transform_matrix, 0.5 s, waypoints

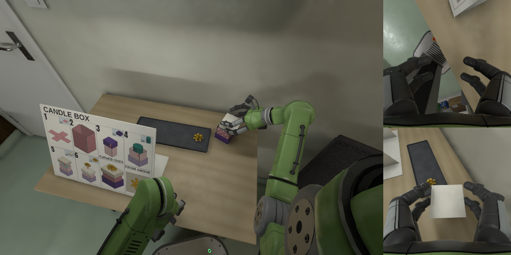R 530 -267 140, 55 54 -64, 70 -71 1, 64, tips 18 -40 147, 18 40 146, -18 42 147, -18 -41 146. L 241 40 45, 0 0 -100, 62 -78 0, 58, tips 18 37 137, 18 -37 137, -18 -36 137, -18 36 137. Base. Camera 103 -16 721, 58 -13 -80, -21 -98 0
right matrix: 0.452 0.701 0.552 0.530 0.450 -0.713 0.537 -0.267 0.770 0.006 -0.638 0.140; gripper: 0.064; thumb: 0.018 -0.040 0.147; index: 0.018 0.040 0.146; middle: -0.018 0.042 0.147; ring: -0.018 -0.041 0.146
left matrix: 0.781 0.625 -0.004 0.241 0.625 -0.781 0.002 0.040 -0.002 -0.004 -1.000 0.045; gripper: 0.058; thumb: 0.018 0.037 0.137; index: 0.018 -0.037 0.137; middle: -0.018 -0.036 0.137; ring: -0.018 0.036 0.137
base: 0.000 0.000 0.000

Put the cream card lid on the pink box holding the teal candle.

right matrix: 0.475 0.668 0.574 0.521 0.435 -0.745 0.507 -0.293 0.765 0.009 -0.644 0.119; gripper: 0.065; thumb: 0.018 -0.041 0.147; index: 0.018 0.041 0.147; middle: -0.018 0.034 0.147; ring: -0.018 -0.033 0.146
left matrix: 0.781 0.625 -0.003 0.241 0.625 -0.781 0.002 0.040 -0.002 -0.004 -1.000 0.045; gripper: 0.057; middle: -0.018 -0.037 0.137; ring: -0.018 0.037 0.137
